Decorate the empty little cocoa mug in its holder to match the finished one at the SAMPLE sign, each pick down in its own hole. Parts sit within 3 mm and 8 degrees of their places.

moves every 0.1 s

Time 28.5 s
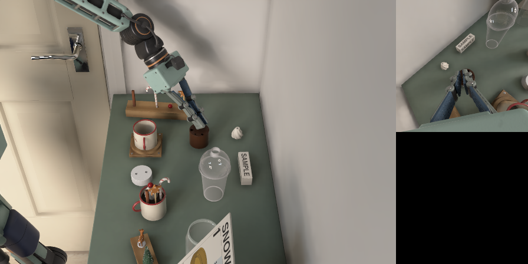C544 R504726497556576467449500414007e394623503

R500496500
R500493500
R500491500
R500492500
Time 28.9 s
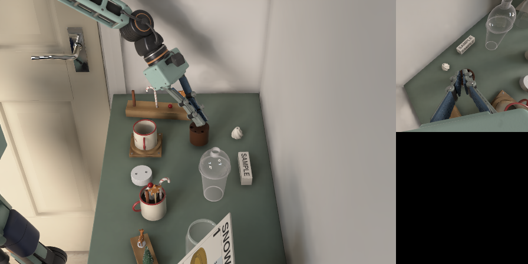C544 R504723497556576467449500414007e393622503

R500495500
hold
hold
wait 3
R500497500500498500500
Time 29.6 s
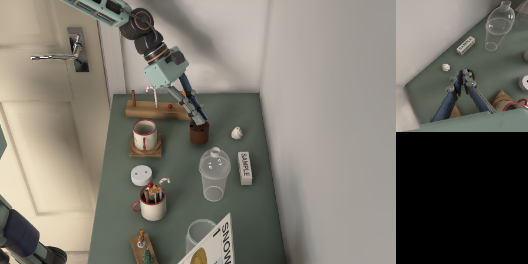C544 R504722497556576467449500414007e393621502

R500493500500496500500
R499490500500491500500
R499489501500487500500
R497489500500484500500
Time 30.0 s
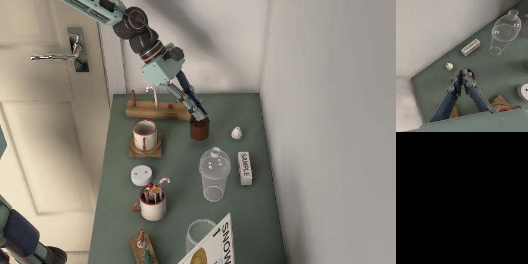C544 R503717497561576476463500407007e391615499

R496488500500482500500
R495488499500482500500
R494489499500482500500
R493491499500481501500
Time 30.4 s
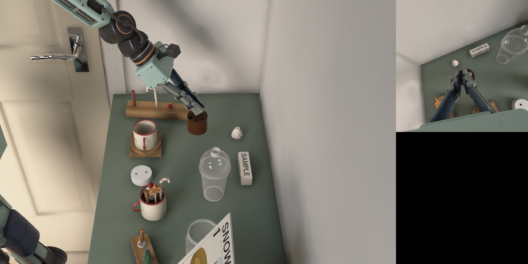C544 R501712497565576494490500400007e389604491

R491492499500481501500
R491492498500482500500
R490493498500482500500
R489494498500481501500
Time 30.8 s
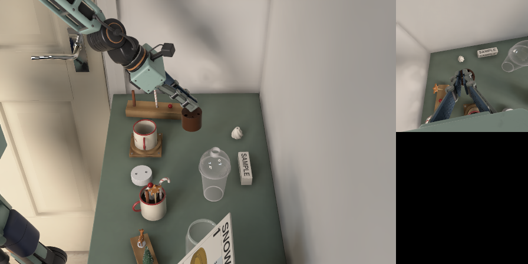C544 R497709496565575512518500402007e391594478

R488495497500481501500
R487495497500481501500
R486495498501481500500
R486496498501481500500
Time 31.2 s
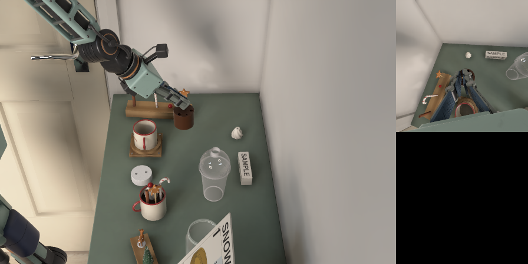C544 R491707495559575530545500411007e396586461

R485497497500481501500e508491466
R484497497500481501500e506493470
R484497497500482501500
R485497496500482500500
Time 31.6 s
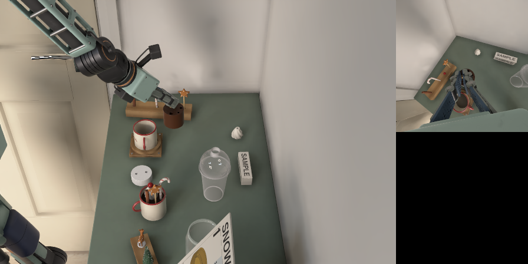C544 R484705493548575544568499427007e399583448

R485498497501481500500
R484499497501481501500
R484498496500481501500
R484497496500482501500
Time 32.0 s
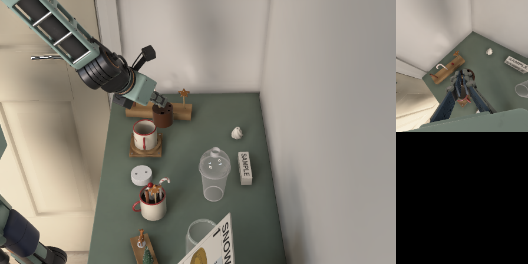C544 R477704491534575557586500449007e400582443

R484497496500481500500
R485498497500481500500
R486498497500481500500
R486499497500481500500
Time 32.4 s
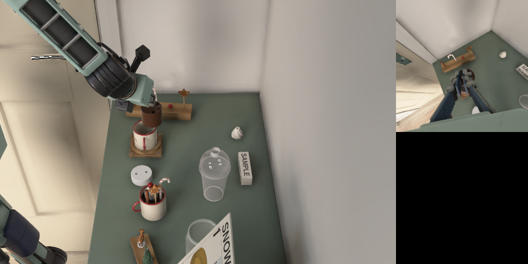C544 R471703490517575564597499476007e402583441

R487500497500482500500
R489502497500483501500
R492505498500485501500
R496507499500490500500
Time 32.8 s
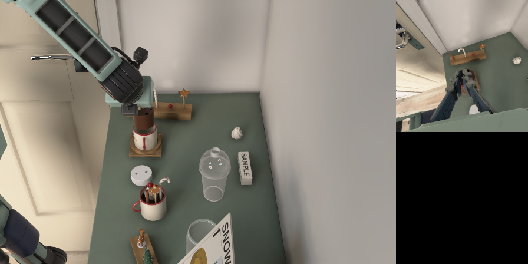C544 R467704489501575566600500499007e407585441

R499508501500495500500
R500505501500498500500
hold
hold
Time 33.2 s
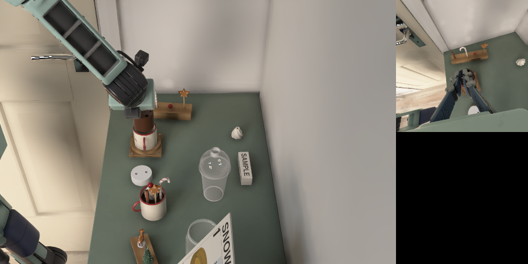C544 R467706489499575566600500502007e410587442

hold
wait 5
R501503500
R501505500
R501505500
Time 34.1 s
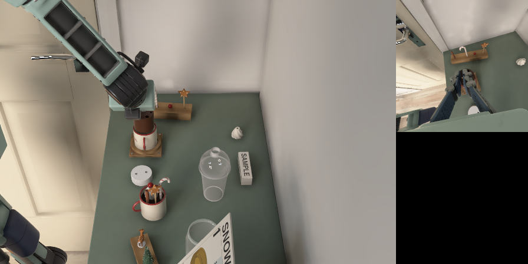C544 R467707489499575566600500502007e411587442

R500503500500500499500
R500503500
hold
R501502500
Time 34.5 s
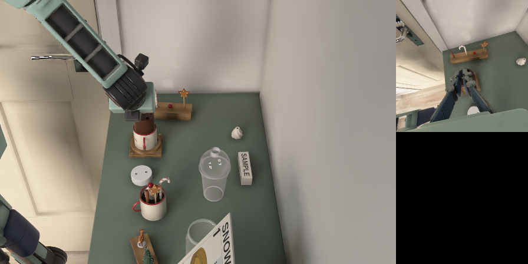C544 R467708489499575566600499502007e411588442

R500501500
hold
hold
R500504500
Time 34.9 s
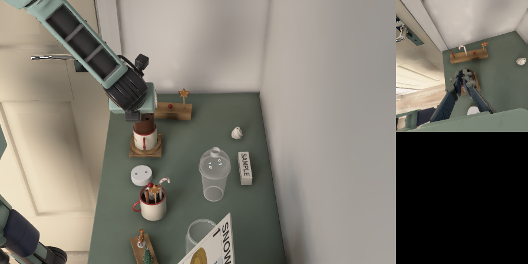C544 R467709489499575566600499502007e412588442

R500509500
R500515500
R500517500
R500518500
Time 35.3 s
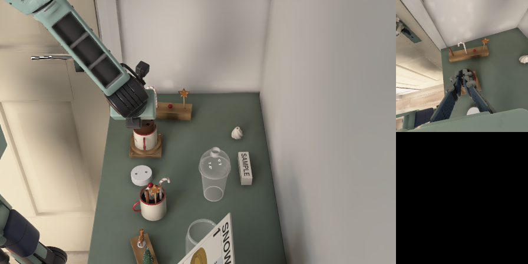C544 R467714489499575566600499502007e416591443

R500518500
R500516499
R500512499
R500507500
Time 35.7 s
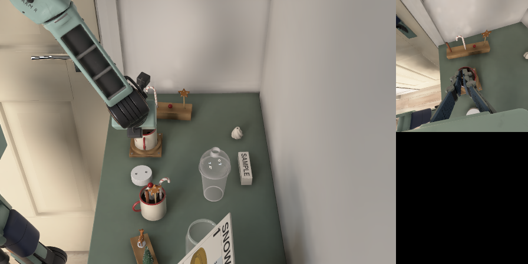C544 R467721489499575566600499502007e421594444

hold
R500501500
hold
hold
R500500500500500500510
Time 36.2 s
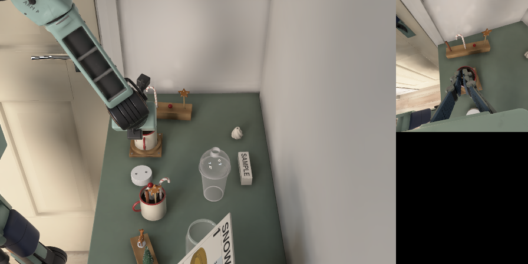C544 R467722489499575566600499502007e421595444

R500500500500500500506
hold
hold
hold
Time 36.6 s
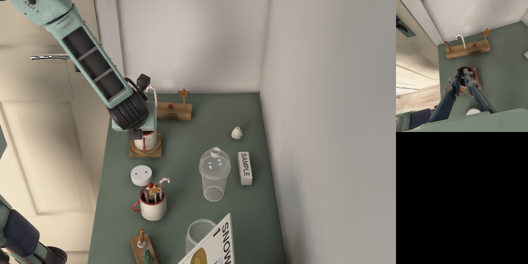C544 R467722489499575566600499502013e421595444

hold
hold
hold
R500495500
R501488500500501500531
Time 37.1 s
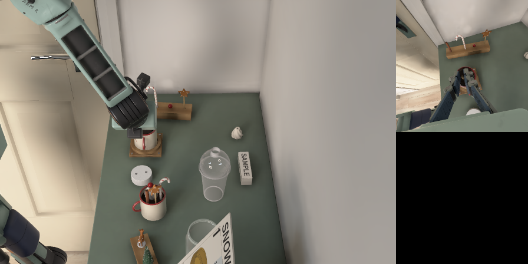C544 R467721489500575566600499502013e421594444

R506483501500505500500
R513482502500511500500
R525489504499515501500
R535498505499517501500e502503509
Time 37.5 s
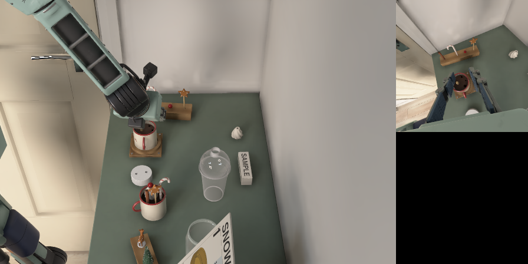C544 R475714490510576564599500485044e416591444

R543506506499517500500e509509512
R546509507500518500500
R547509506500518500500
R547509506499518500500
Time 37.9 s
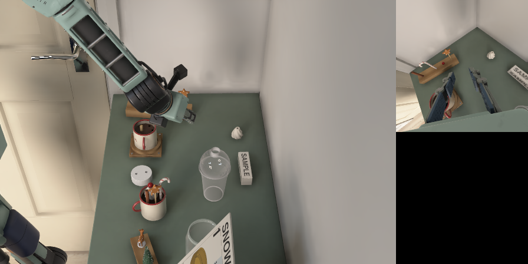C544 R495718493525576559591501460044e421596449

R547509507499518499500
R547510507499519499500
R547510506500519500500
R546509507500518500500
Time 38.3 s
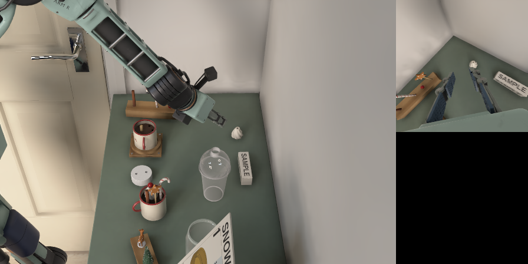C544 R515722496540577550577501437044e427603454

R540511506499517499500
R531512504499514499500
R519511503500510499500
R509510501500506499500
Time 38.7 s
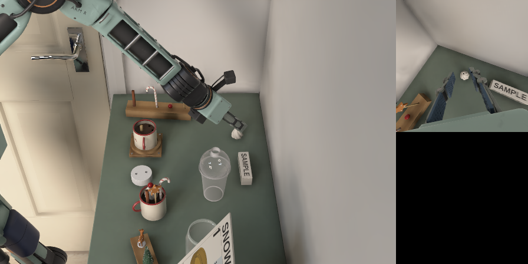C544 R526727498548577542565501424044e431610460

R502506501
hold
R500500500500500500500
R500500499
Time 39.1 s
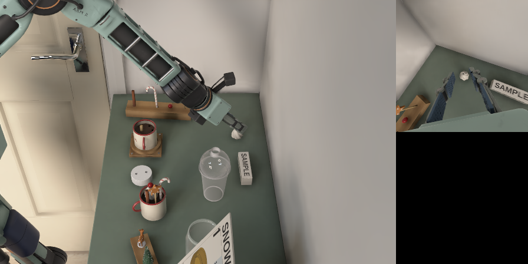C544 R526728499548577541564501423044e432611460

hold
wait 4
R501503501
R503507502
R504511503
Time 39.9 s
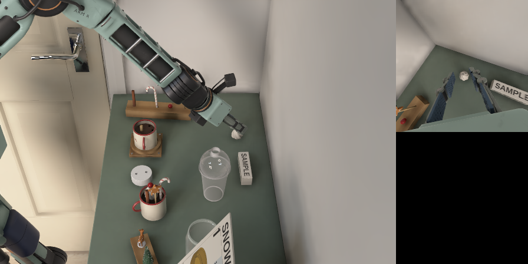C544 R527730499548577541564501423044e433613460

R505513503
R504512503499501500500
R503508502
R501506502
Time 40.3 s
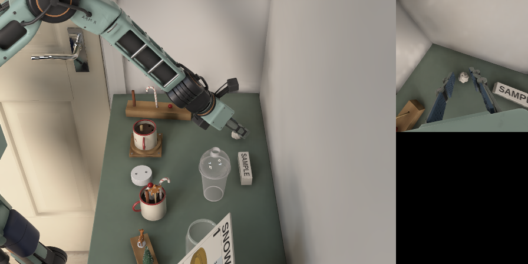C544 R529735500549578540563500423044e435616462

R501504500
R501502500
hold
hold
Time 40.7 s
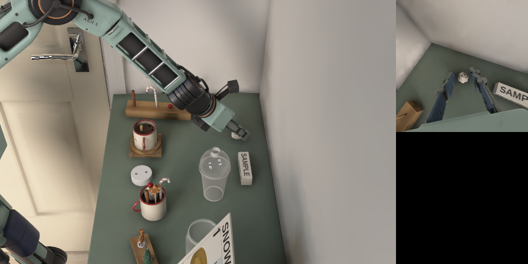C544 R529736500549578540563500423044e436617462

R500500500500500500460
R500500500500500500460
R500500500500500500460
R500500500500500500465
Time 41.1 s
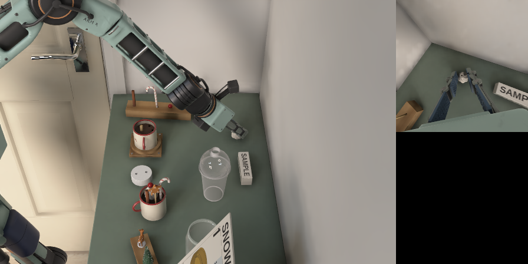C544 R529736500549578540563500423027e436617462

hold
hold
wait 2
R499493500
R496486500500502500500
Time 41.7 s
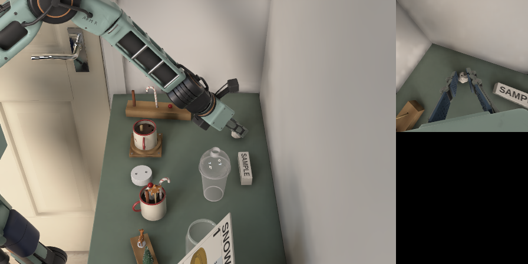C544 R529734500549578540563500422027e435617462

R484479498500504500500e482478502
R471476496500506500500e473470503
R459478494500506500500e466467505
R451484493500506500500e462469510
